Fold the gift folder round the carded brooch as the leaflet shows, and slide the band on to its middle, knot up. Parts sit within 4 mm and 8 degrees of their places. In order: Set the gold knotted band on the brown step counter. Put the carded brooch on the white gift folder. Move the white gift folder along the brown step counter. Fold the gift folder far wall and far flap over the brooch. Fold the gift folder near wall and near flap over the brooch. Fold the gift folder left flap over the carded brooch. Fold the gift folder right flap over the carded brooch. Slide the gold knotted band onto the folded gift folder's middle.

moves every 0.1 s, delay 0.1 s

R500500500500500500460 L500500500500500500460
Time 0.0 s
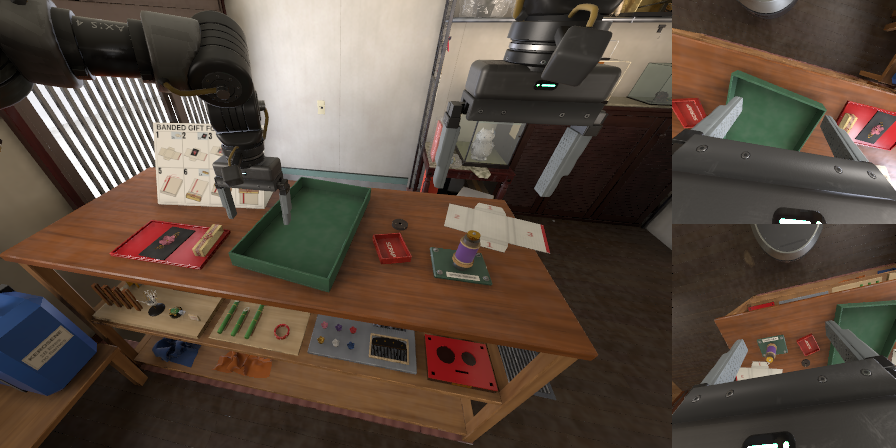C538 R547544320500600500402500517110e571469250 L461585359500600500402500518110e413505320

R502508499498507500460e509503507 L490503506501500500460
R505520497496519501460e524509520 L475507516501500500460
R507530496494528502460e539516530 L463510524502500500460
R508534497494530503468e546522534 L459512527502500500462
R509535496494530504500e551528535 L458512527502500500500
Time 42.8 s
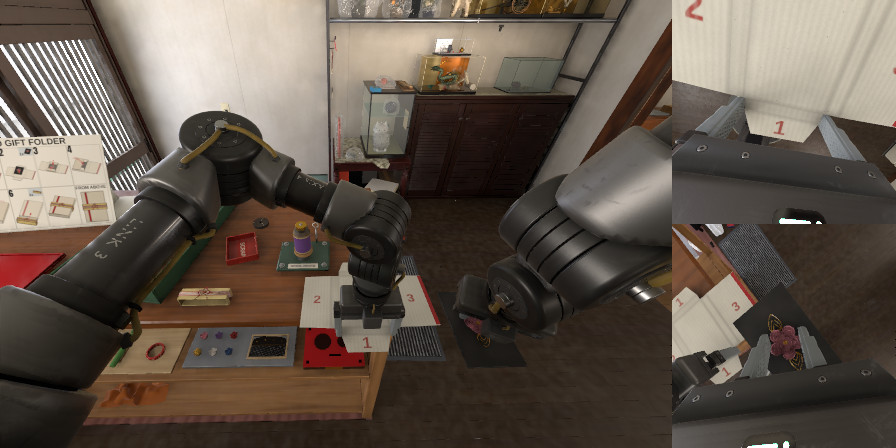C538 R563606314519591538591499458040e567483279 L516634324500600500600500501105e461541336

L499521498
L499516499500501500500
L500509499
L500504499
hold
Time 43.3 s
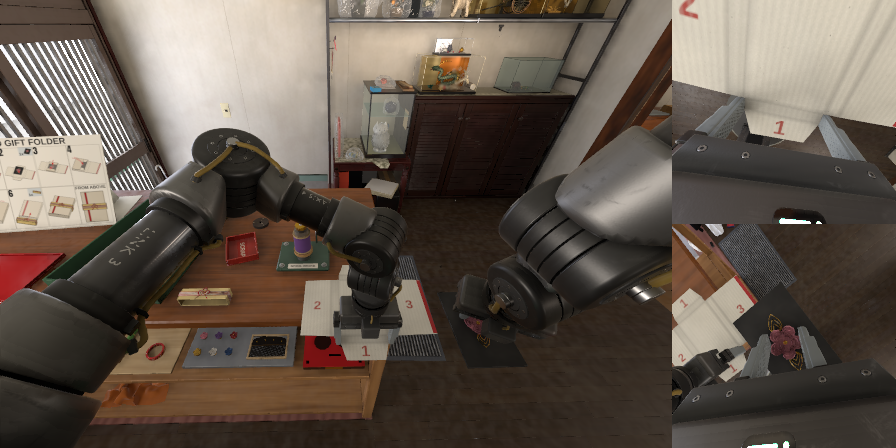C538 R563606314519591538591499458040e567483279 L516642323500600500600500501105e463547336

hold
L500500500500500500505
hold
hold
hold
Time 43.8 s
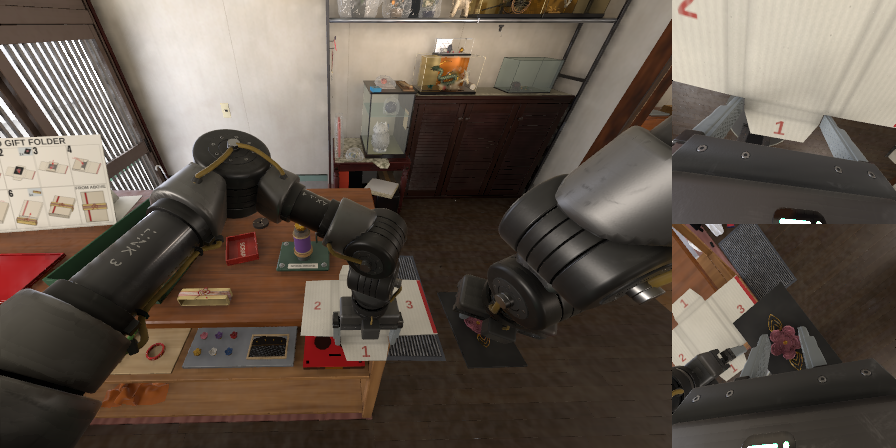C538 R563606314519591538591499458040e567483279 L516642323500600500600500501110e463547337

L500497501
L499484505
L498472513
L497475531
L496486549500500500497
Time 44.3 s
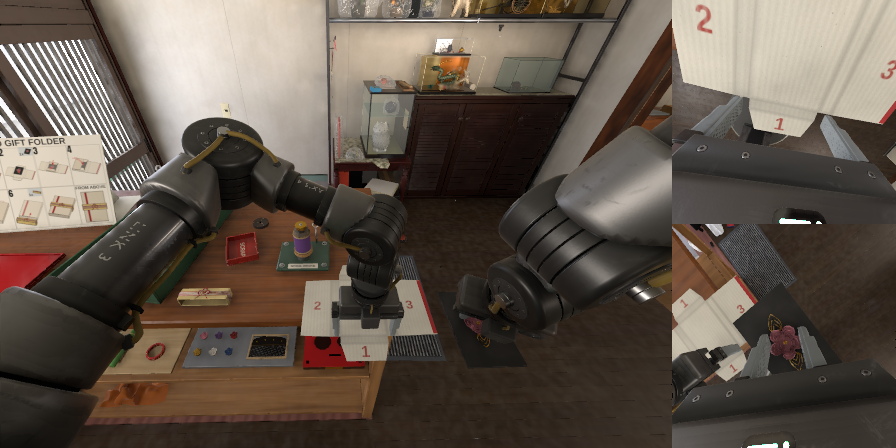C538 R563606314519591538591499458040e567483279 L516635327500600500600500500110e461543336

L495494560
L496496563e500496499
L496496562501500500497e507498498
L496496561e512501497
L496499561501500500497e521508496
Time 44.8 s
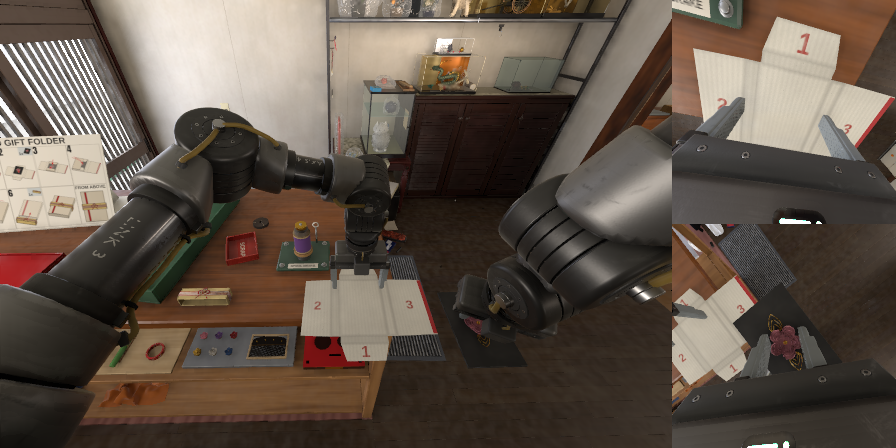C538 R563605314519591538591499458040e567483279 L514632356500600499600500500104e459541336

R497501502 L497505560e532515493
R485508513e499513517 L499509555501500500497
R470516526e499528533 L500510547
R460521534e498538542 L501506529501500500497
R457523536e495543543
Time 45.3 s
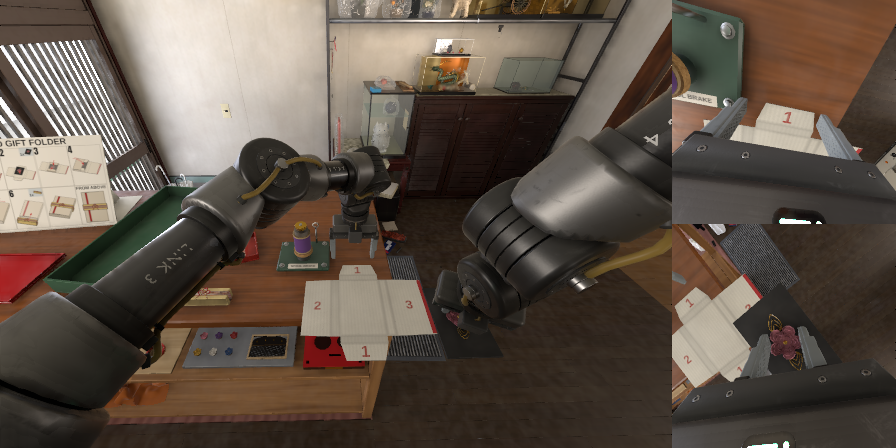C538 R555610320519591537591498458040e566488286 L512635383500600499600500500095e475549332

R457522535e494547541 L500500502501500500497
R457521534e492549537 L500500499
R457522535e486548532 L500500499500500500497
R458523535501501501500e480546526
R458526532e477548523 L500500500500500500497
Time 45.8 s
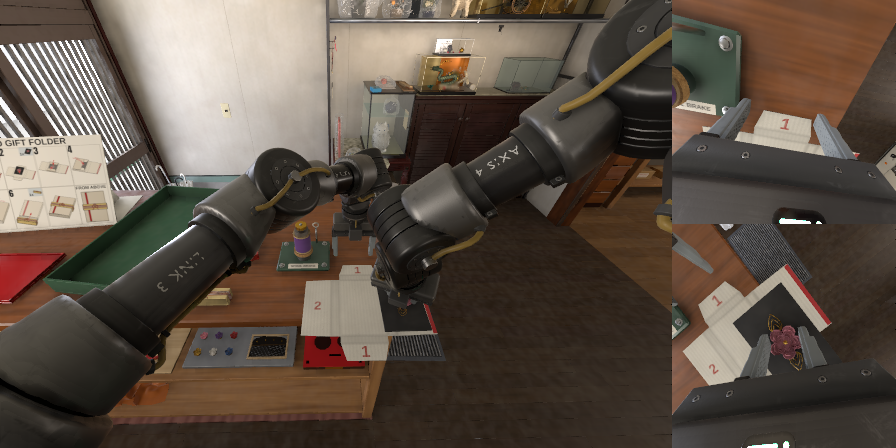C538 R534621338519591537591498458040e563511305 L513635384500600500600500500089e479552331

R458528526e475550520 L500500500
R465527516e478545515 L500500500500500500497
R474523508e480533509
R487514503 L500500499500500500497
hold
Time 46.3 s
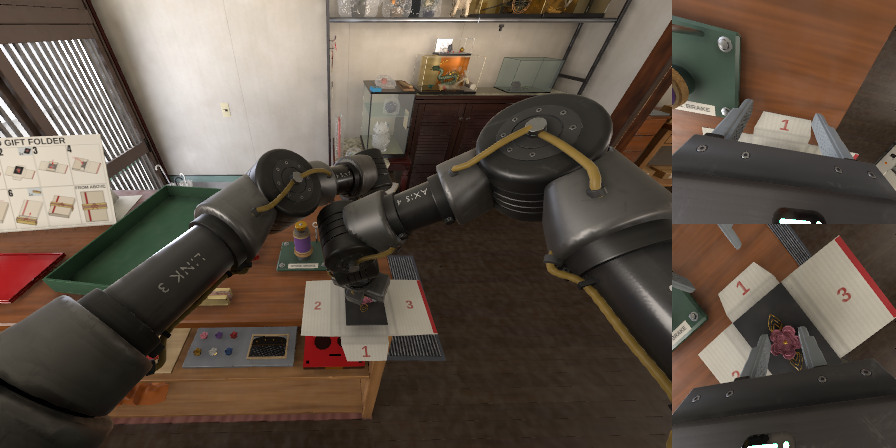C538 R517633347519591537590499457040e552532313 L513635384500600500600500500080e479552330

L500499499500500500497
hold
L500500500500500500497
hold
L500500500500500500497
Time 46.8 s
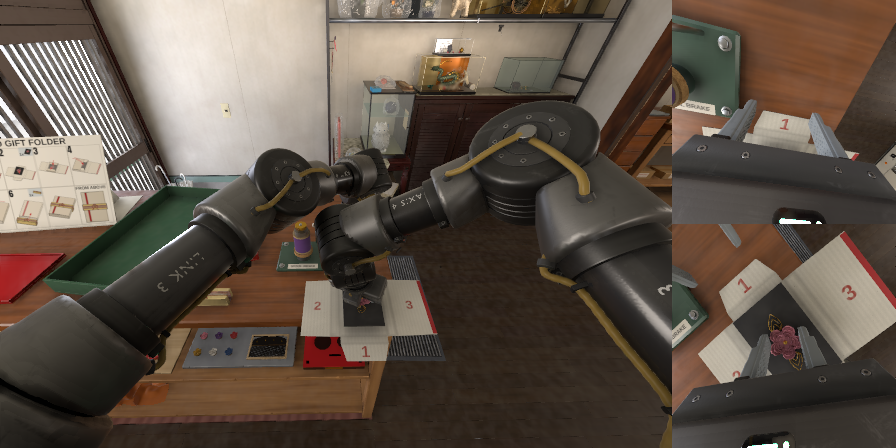C538 R517634347519591538590499457040e551534314 L513635384500600500600500500074e479552331

hold
L500500500500500500497
L500500500
L500500500500500500497
hold
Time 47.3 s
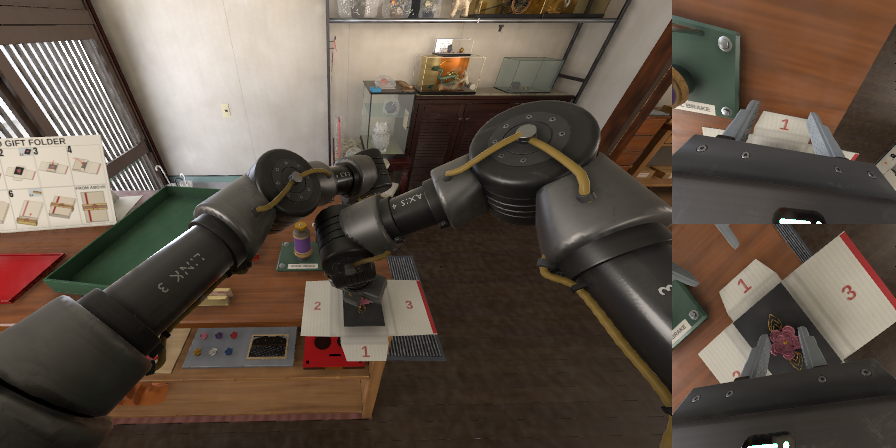C538 R517634347519591538590499457040e551534314 L513635384500600500600500500065e479552331

L500500500500500500497
hold
L500500499500500500497
hold
L500499500500500500497
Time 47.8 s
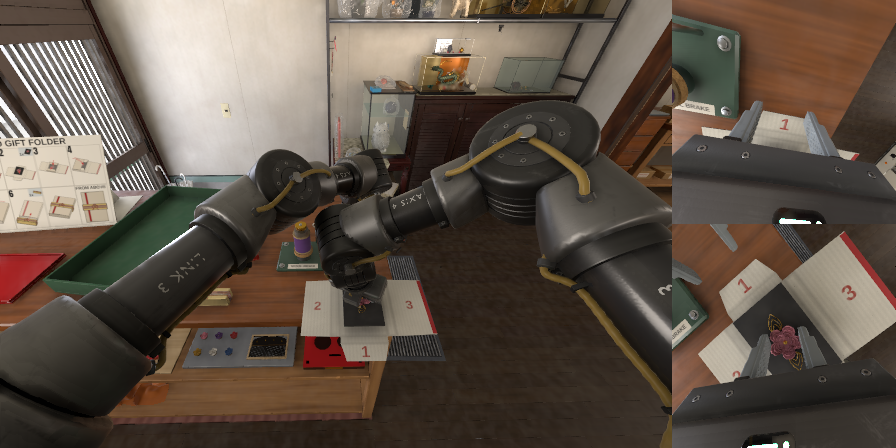C538 R517634347519591538590499457040e551534314 L513635384500600500600500500059e479552331

hold
L500500500500500500497
hold
L499500500500500500497
hold
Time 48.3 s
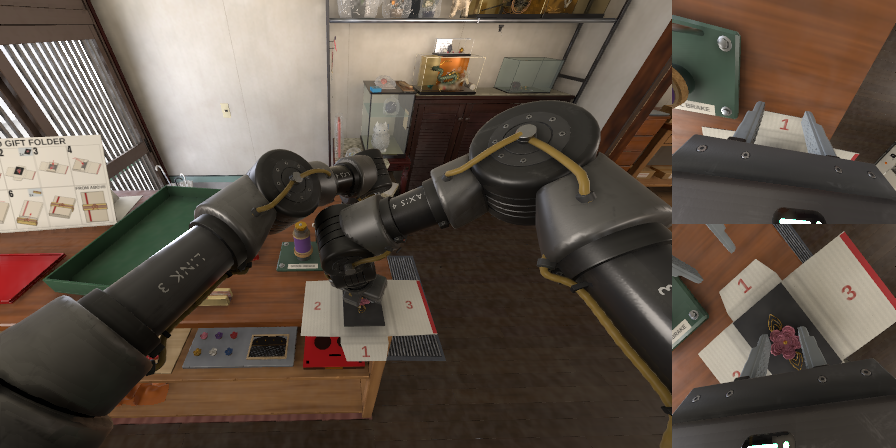C538 R517634347519591538590499457040e551534314 L513635384500600500600500500050e479552331

L500499500501500500497
hold
L500500500500500500497
L500500500
L501500499500500500497
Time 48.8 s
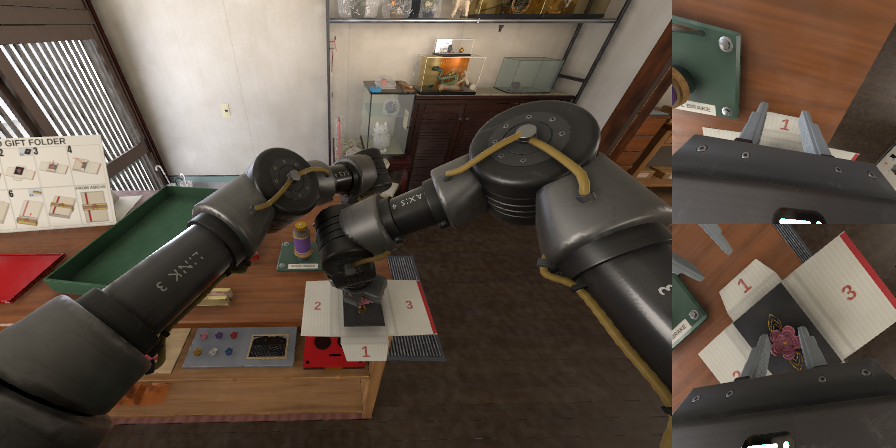C538 R517634347519591538590499457040e551534314 L513635384500600500600500500044e478552331

hold
L500500500500500500497
hold
L500500500500500500497
hold
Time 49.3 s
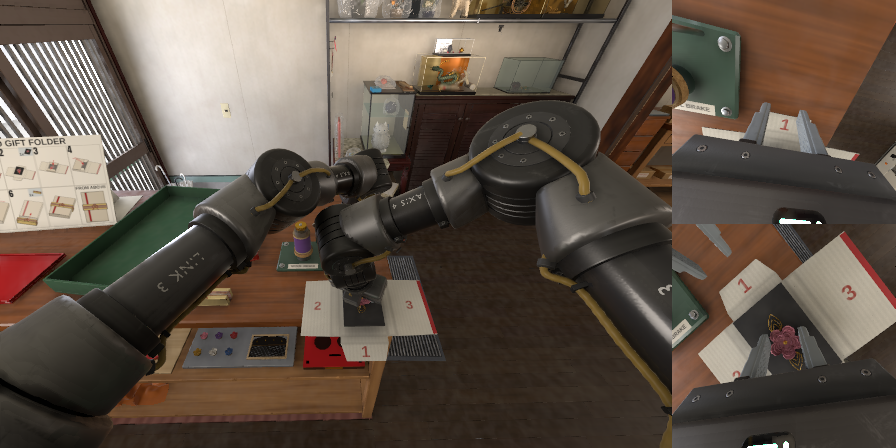C538 R517634347519591538590499457040e551534314 L513635384500600500600500500035e479552331

R499502499 L500499500500500500497
R499508500500501500500
R499513500
R499513501
R499509500
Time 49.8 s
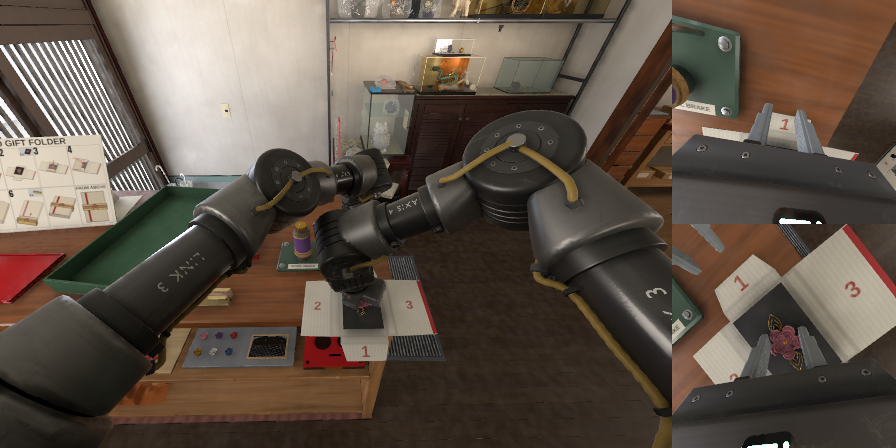C538 R517638347519591537590499456040e550536314 L513635384500600500600500500032e479552331

hold
R500501499500501500500
hold
hold
R500500500500500500528
hold
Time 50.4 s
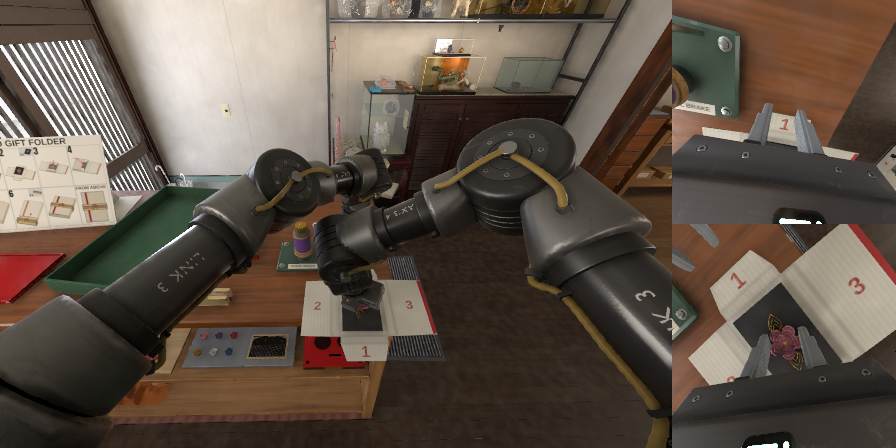C538 R516639347519591537590499455040e549538315 L513635384500600500600500500032e479552331

hold
hold
hold
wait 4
R500498500
R500495500500499500500
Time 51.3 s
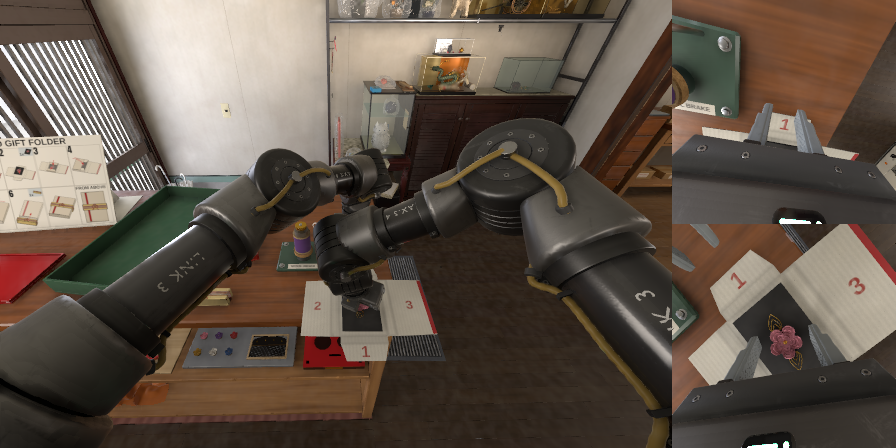C538 R516639347519591537590499455068e549538315 L513635384500600500600500500032e479552331

R500493500501494499500
R500492499502488498500e508495500
R501492498503481497500e517499502
R502492498504476497500
R505493496505473497500
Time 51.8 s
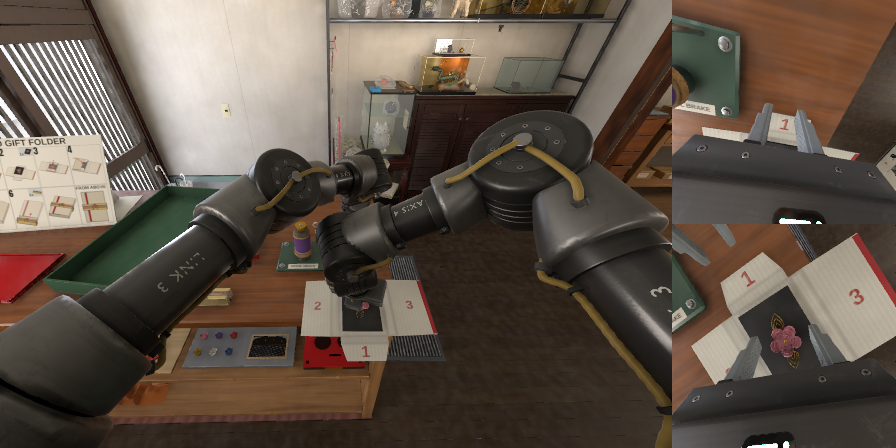C538 R517636347516589542595498469068e553536315 L513635384500600500600500500032e479552331

R506493495506472498500
R507495492506472499500
R508497492506472499500
R509500492506472500500
R509502493506472500500e552508497
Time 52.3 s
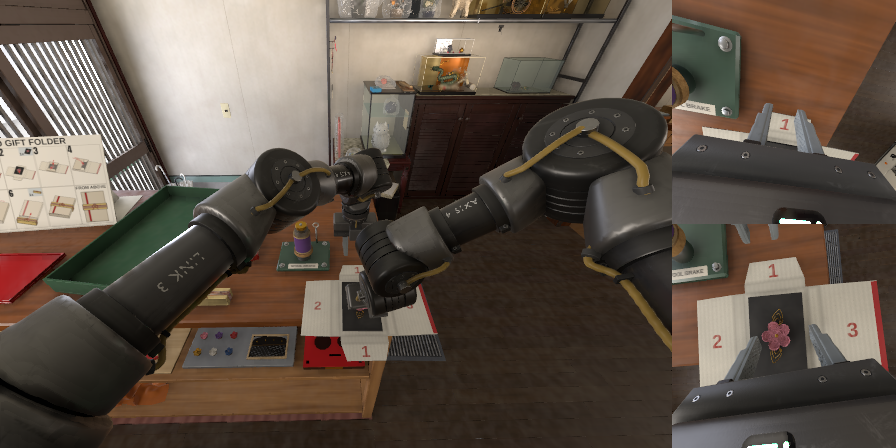C538 R519633344495584554598495517068e568533315 L513635384500600500600500500032e479552331

R508503493506472501500e559515494
R506504494506471502500e565522490
R504505495506472502500e565530487
R504506497506472503500e562533483
R502506498505471504500
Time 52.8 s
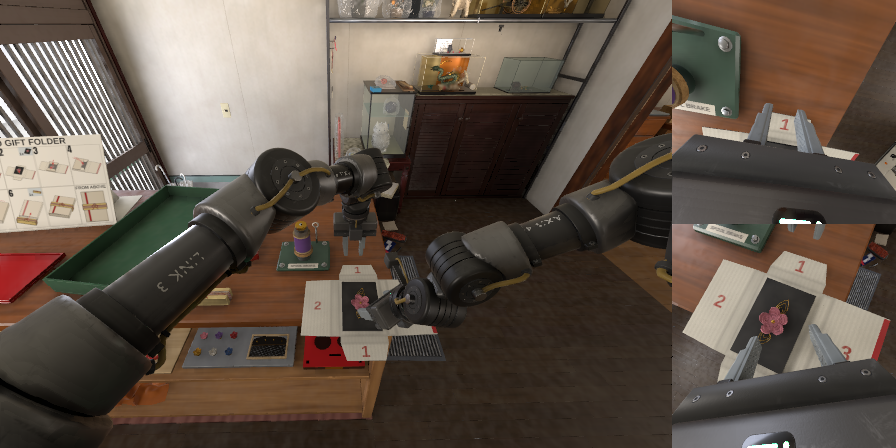C538 R523635341468578553579491560068e596542311 L513635384500600500600500500032e479552331

R502506499505471504500
R501505499505471505500
R500505499505471505500
R500504500504471506500
R500504500503471506500e510508494
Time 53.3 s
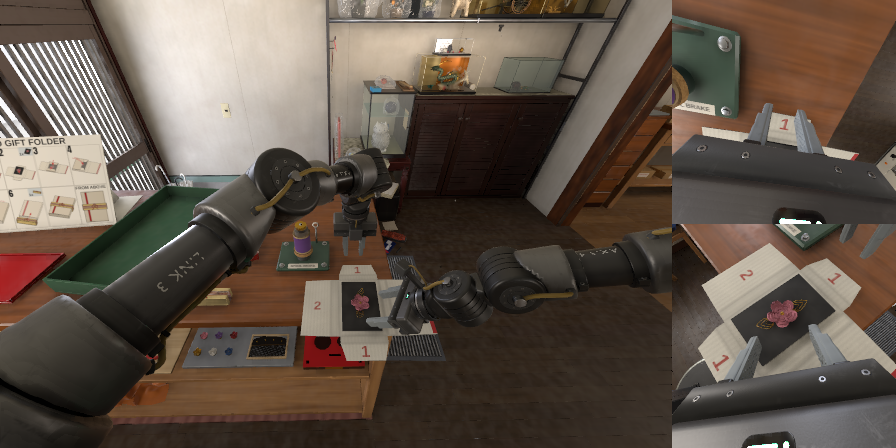C538 R524638340441572537542488590068e617555302 L513635384500600500600500500032e478552331

R500504500502472506500
R500504500502474506500
R500504500501483504500
R500506500
R499507500500498499500
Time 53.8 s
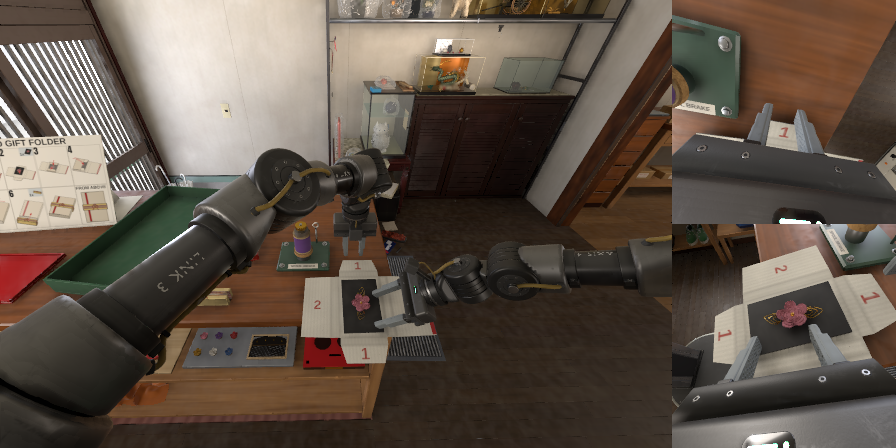C538 R524639340423563510502486599068e619559301 L513635384500600500600500500032e479552331

R500508500
hold
hold
L499508497506500501500
L499511494513500501500
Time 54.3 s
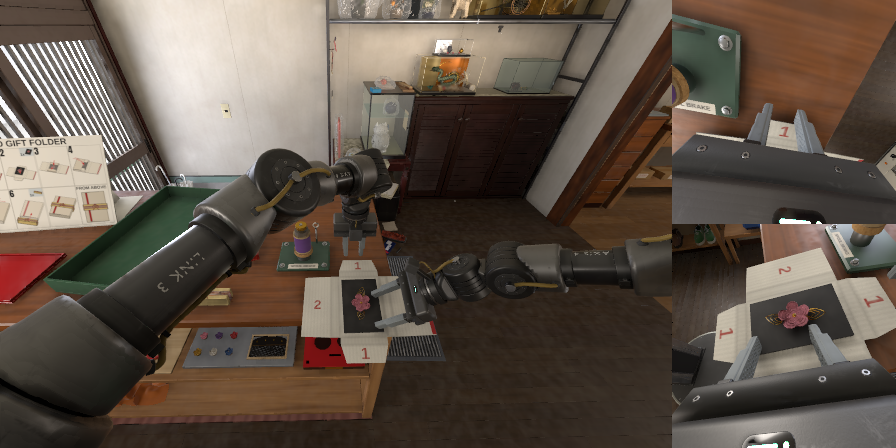C538 R524639341422563508499486599068e619559302 L513635384500600500600500500032e479552331

L500507493513500500500
L501502493
L501499495
L502497494
L502494493
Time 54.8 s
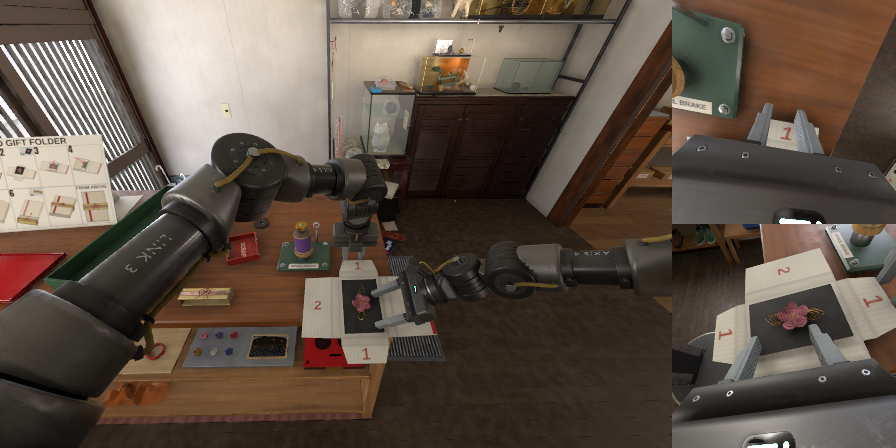C538 R524639340422563508499486599068e619559301 L513637381500599515600500501032e467548336

L501492491
L501492490
L502492489
L502493487
L502494485
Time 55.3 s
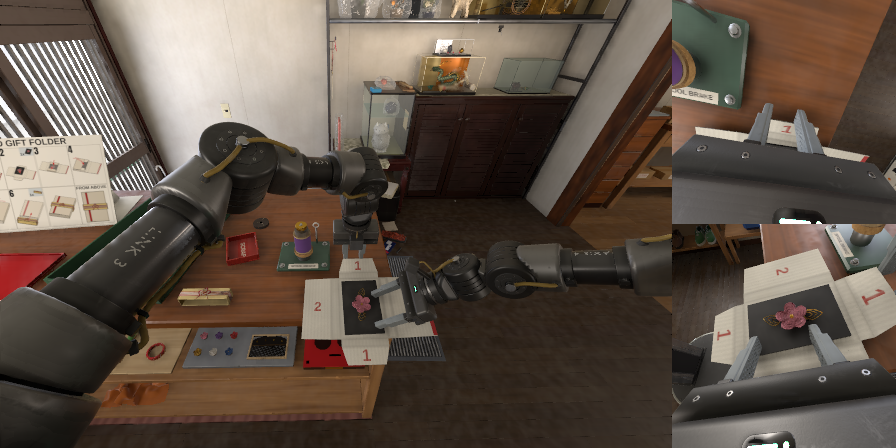C538 R524639340422563508499487599068e619559302 L513633379500599515600500501032e465545336

L501497484
L500499484
L500502485
L500505485
L500510485
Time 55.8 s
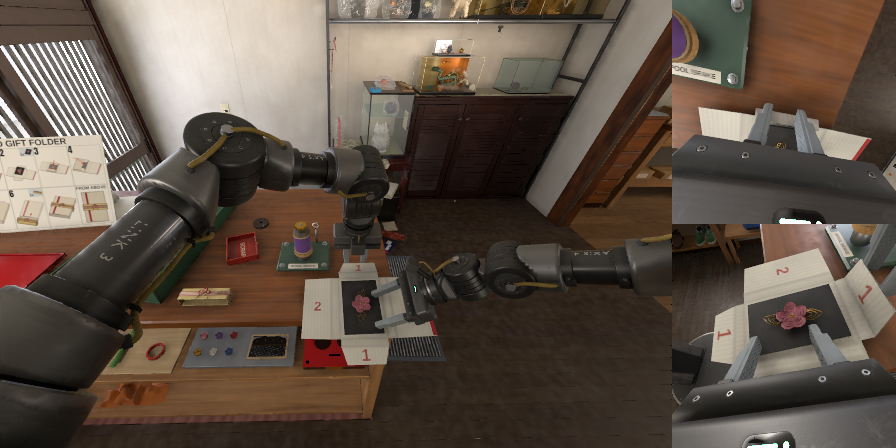C538 R524639341422563508499487599068e619559302 L513631371500599514600500500032e461542337

L500513486
L500513489
L500511493
L500502504495500500500
L500492516489500500500
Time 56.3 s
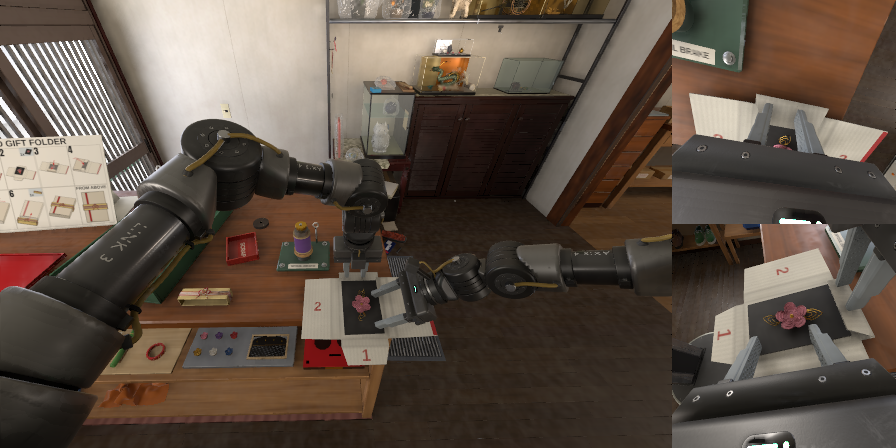C538 R524639341422563508499487599068e619559302 L513635365500599514600500501032e459545337

L500491523486500500500
L500500523485500500500
L500516516485500500500
L501529509487500500500e546537483
L501527502492500500500e529529490
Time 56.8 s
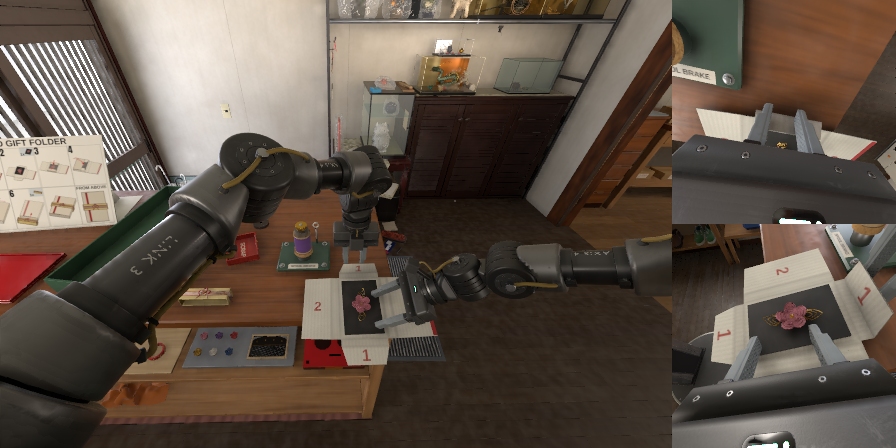C538 R524639341422563508499486599068e619559302 L513635373500600492600501500032e473550334

L501514497e507512498
L499500495e493498504
L499494494
L500492495
L501492495
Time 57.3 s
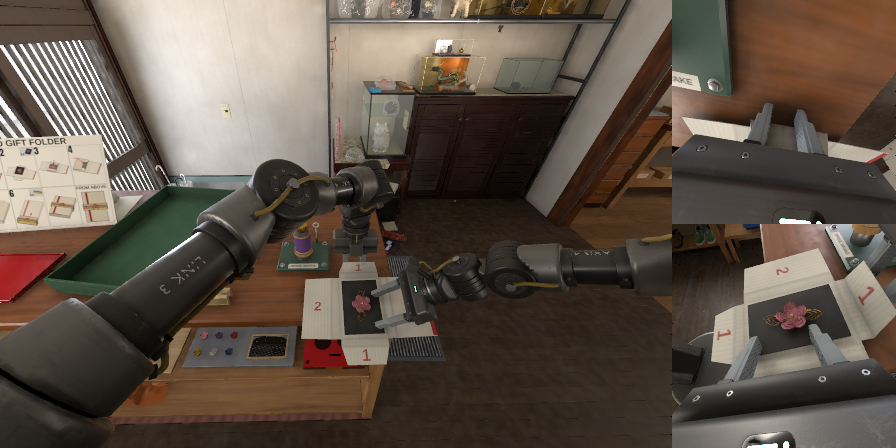C538 R524639341423563508499486599068e619559302 L513641371500599485600501500032e478556332

L501493495
L501494494501500500500
L501494495504500500500
L501494496507500500500e475483508
L501494496510501499500
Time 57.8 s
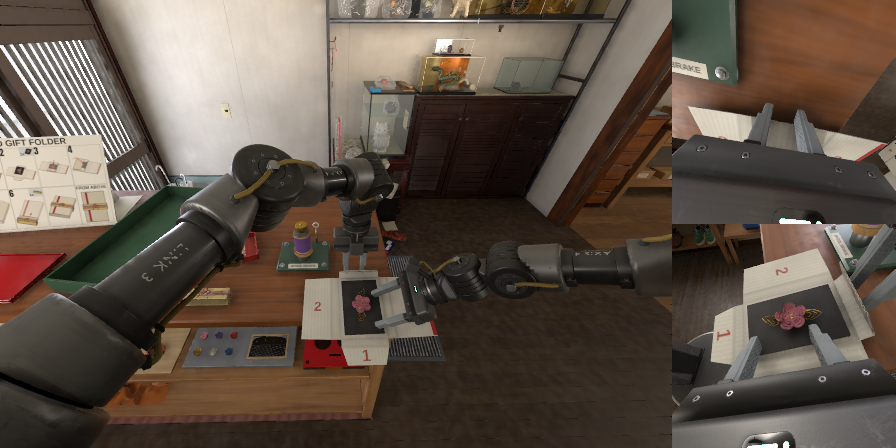C538 R524639341422563508499486599068e619559301 L513637369499599488600501501032e472551334

L501494494513501500500
L501495492514500500500
L501497491514500500500
L501499489510500499500
L501503487
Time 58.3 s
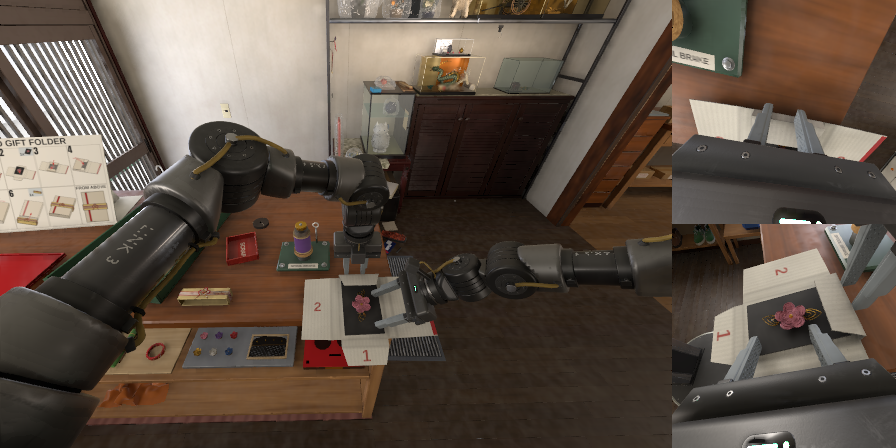C538 R524639341422563508499486599068e619559301 L513635366499599510600501501032e461544337

L500508488
L500512491
L500511494
L500508496
L500501493
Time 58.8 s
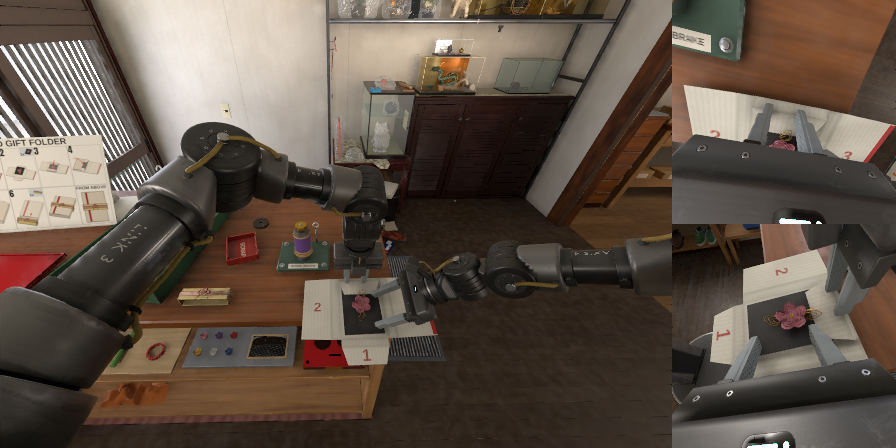C538 R524639341422563508499487599068e619559302 L513637361500599515600500501032e459546338

L500497487
L500496486
L500498488
L500496494
L499491497
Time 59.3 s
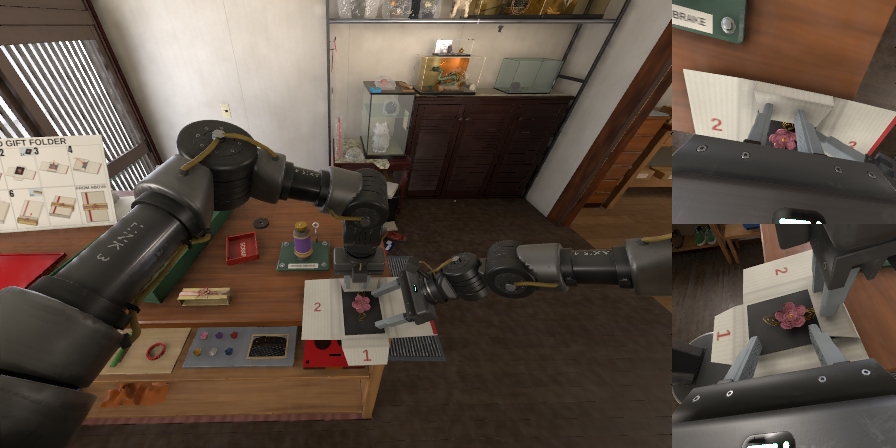C538 R524639341423563508499487599068e619559302 L513636356500599515600500501032e458545338

R500506500495501498500 L494481490498500500500e495475496
R500503499489501498460 L487473477497500500500e486466495
R499498500489501498460 L484478461496500500500
R498493501494500498460 L486492447495500500500
R498490504498500499473 L494503440495500500500
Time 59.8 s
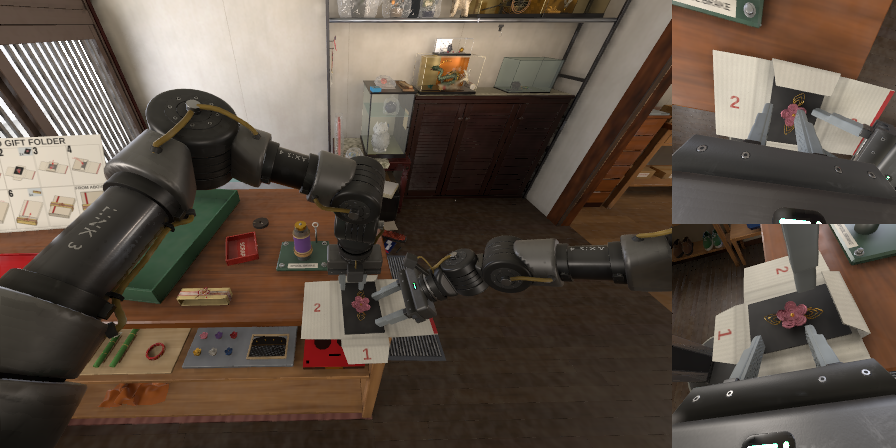C538 R524639340423564501500498600051e617558302 L509627346500599511600500501032e453534336

R500492507 L504506438496500500500
R501497509 L511509439496500501500e525505497
R500501509 L514512440495500501500e530508496
R499503508499500500500 L513521451495500500500e530517496
R499503508 L510530467495500500500
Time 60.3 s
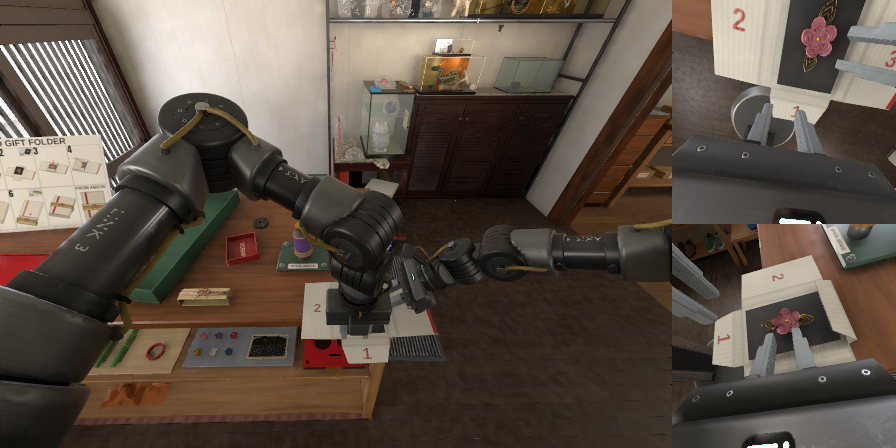C538 R523636343424564500499499600024e615556304 L510630317500600505600500501032e460536335

R500506505 L505525483
R500510502 L502513494
R501512500
R502511499
R503509499
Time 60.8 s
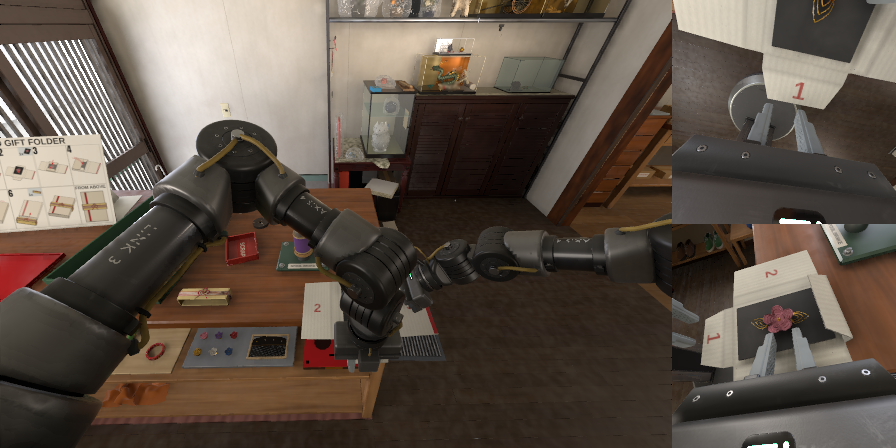C538 R523639345423564499499500600024e614559304 L513639308500600500600500501032e466544335

hold
R502509500
hold
hold
hold
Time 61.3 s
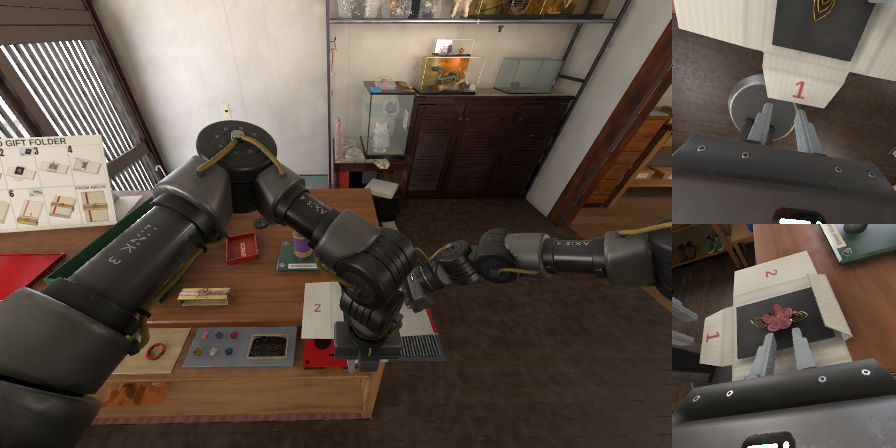C538 R524639346423563500499499600024e614560305 L513639308500600501600500501032e466544336

hold
L500500502
hold
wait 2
L502511501499499500500
L503519500499498500500
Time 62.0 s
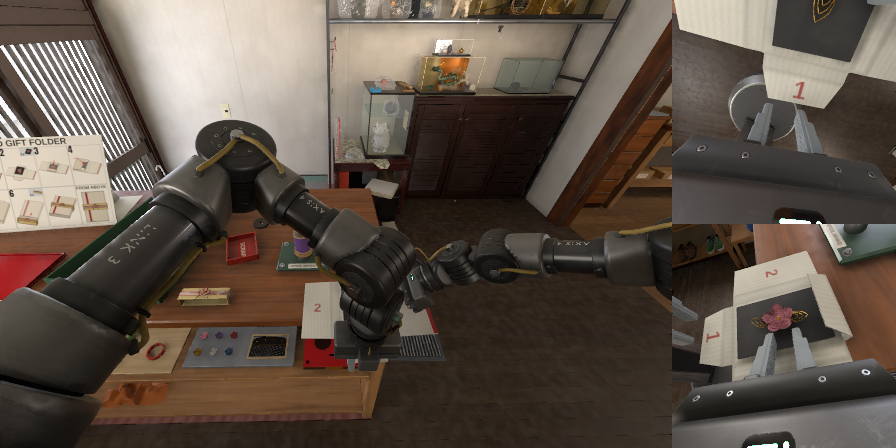C538 R524639346423563500499499600024e614560305 L513639308500600501600500501032e466544336

L502516503
L501506506
L500498507
L500494506500500499497
L500491507
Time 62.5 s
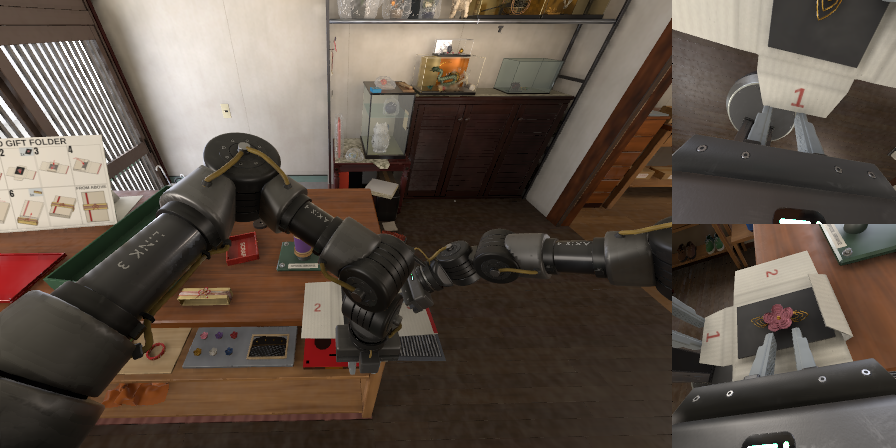C538 R524639346423563500499499600024e614560305 L514644309500600499600500502032e466548336

L501490508
L501489509
L501489511
L500490513
L500492515
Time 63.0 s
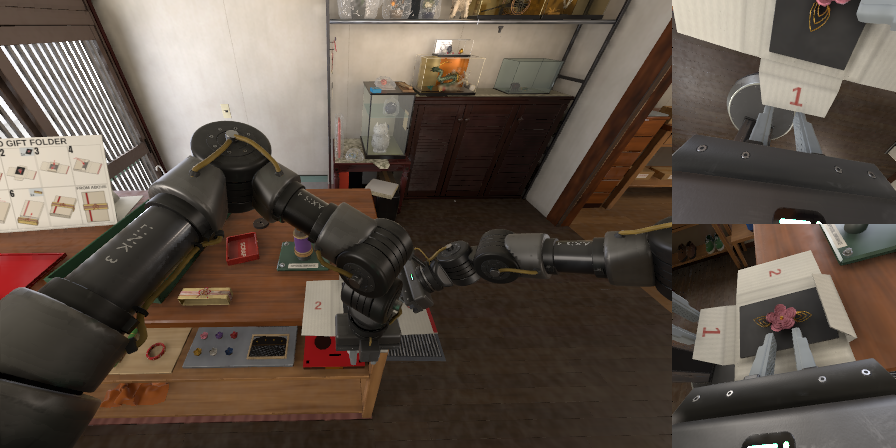C538 R524639346423563500499499600024e614560305 L514638312500600499600500502029e464544337

L499493517
L499496519
L499500519
L500504518
L500508517
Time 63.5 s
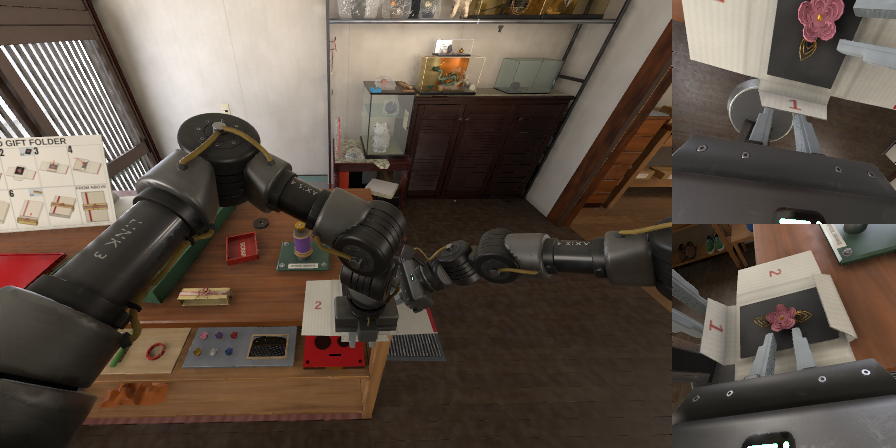C538 R524639346423563500499499600024e614560305 L514636319500600499600500502029e461542337

L500511517
L499511514
L500509508501500500500
L500500496506500500500
L501492484511500501500e519483492
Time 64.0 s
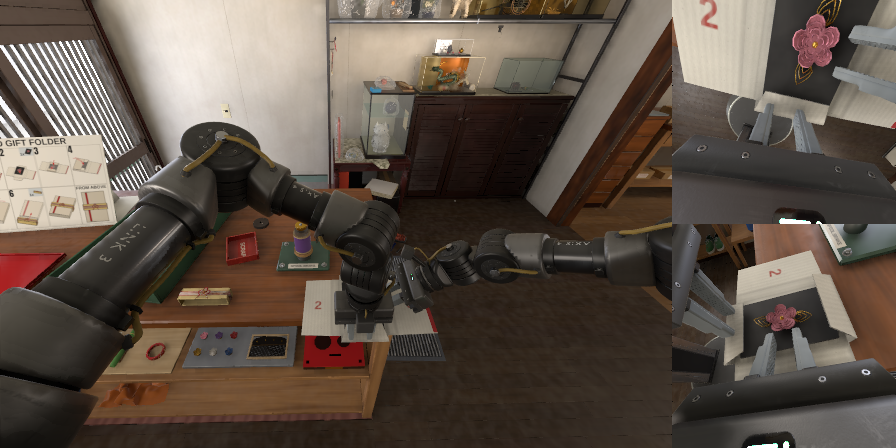C538 R524639346423563500499499600024e614560305 L514640325500600500600500502029e459545338

L502495477515500501500e533479486
L501505479515500501500e541485482
L500520489514500501500e539501485
L500530499512500500500e533516489
L500525505508500500500
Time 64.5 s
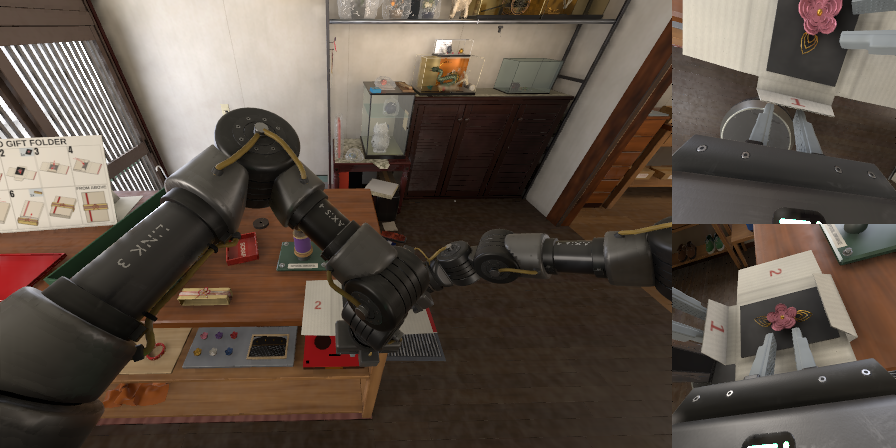C538 R524640346423563500499499600024e614560305 L514643317499597524600500502029e474539332

L500511508
L500498508
L500493507
L500491506
L500491505
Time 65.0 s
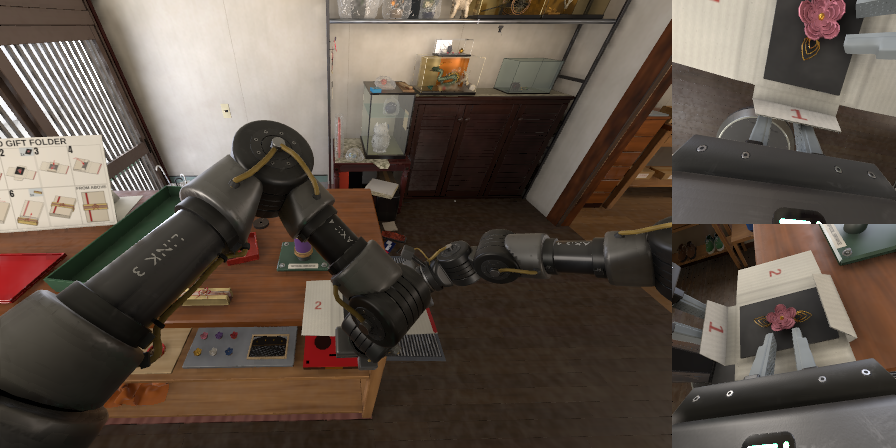C538 R524640346423563500499499600024e614560305 L514645320500596529600500502029e478543330

L500493505498500500500
L500494505497500500500
L500494505495500500500
L500493505492500500500
L500493506489500499500
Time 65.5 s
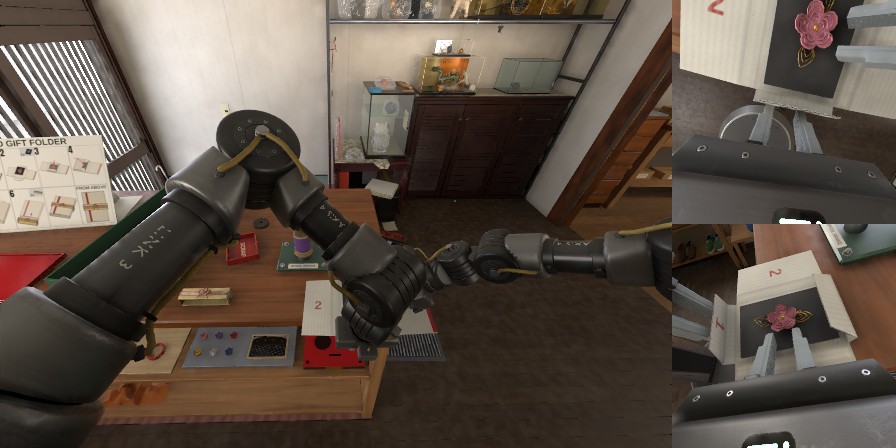C538 R524640346423563500499499600024e614560305 L514642321499597524600500502029e474540332

L500494507486500499500
L500495510485499499500
L500496512486499500500
L499500514491500500500
L499503515
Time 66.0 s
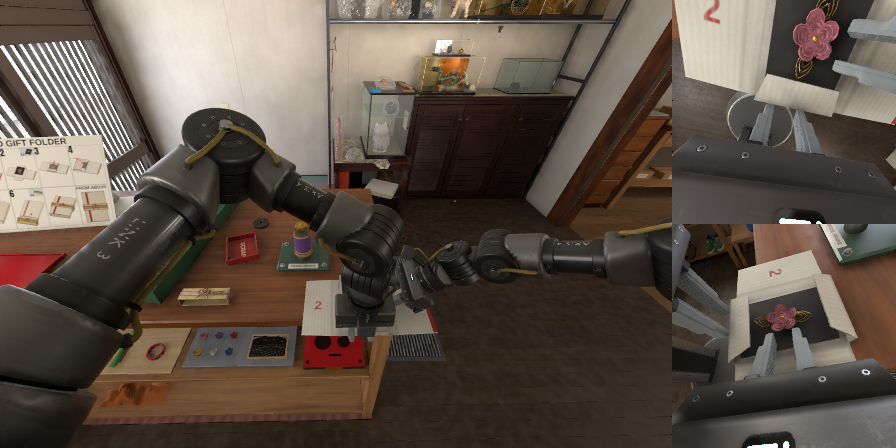C538 R524640346423563500499499600024e614560305 L514639324500600501600500502029e462540336

L499506514
L500508512
L500508509
L500506508
L500503512
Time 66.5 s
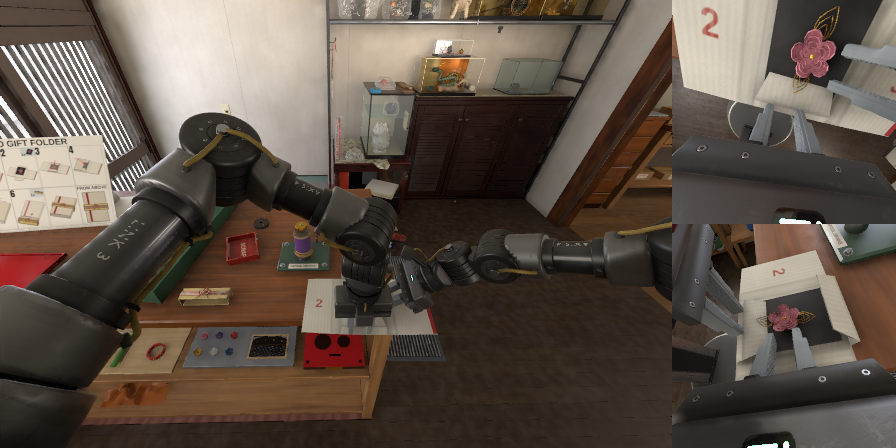C538 R524640346423563500499499600024e614560305 L514640329500600499600500502029e460542338

L500500517
L499499517
L499498512
L500494506
L500489502500500500497
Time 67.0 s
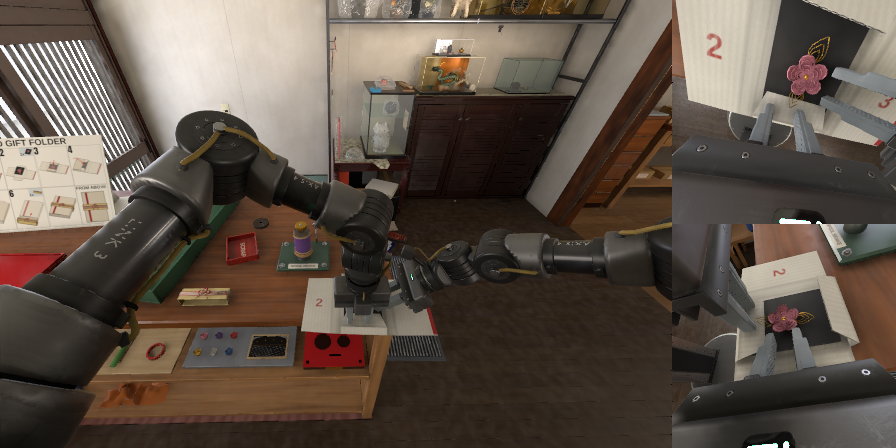C538 R524640346423563500499499600024e614560305 L513639334500600499600500502029e459542337

L496484499501502500500
L491481498502506500500e491480497
L484482497505516499497e485477497
L478486496508525499500e481478497
L473492495510530498497
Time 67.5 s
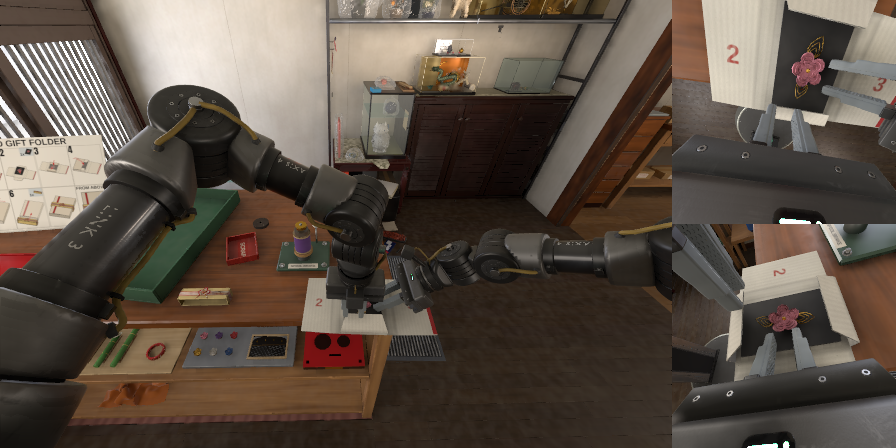C538 R524640346422563500499500600024e614560305 L509631333501600505599499487023e455534336

L471497495510531497500
L470500496509531496497
L470502496508531495500
L470505496508531494496
L471508496507531493500
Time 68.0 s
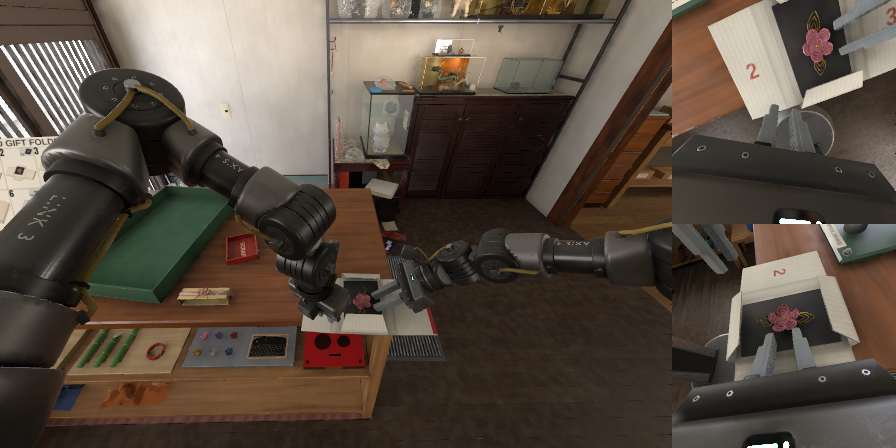C538 R524639346422563500499499600024e614560305 L494629330514597518579500438013e438529337

L472512497507531492500e433525498
L473515498506531491500
L475517498505532491500
L478517499504532490500
L483517500503532489500
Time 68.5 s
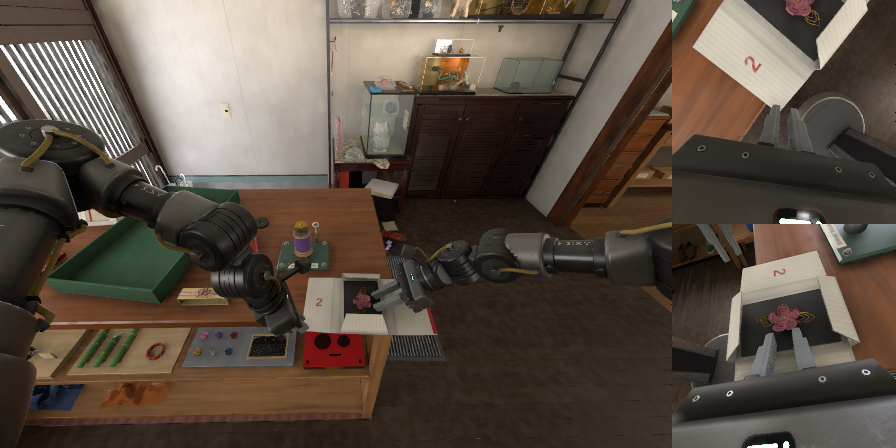C538 R524639346423563500499499600024e614560305 L481635328537592514535500406013e405543335

L487514501502529490500e451528476
L493508501501519493500
L498503501500509497500
hold
hold
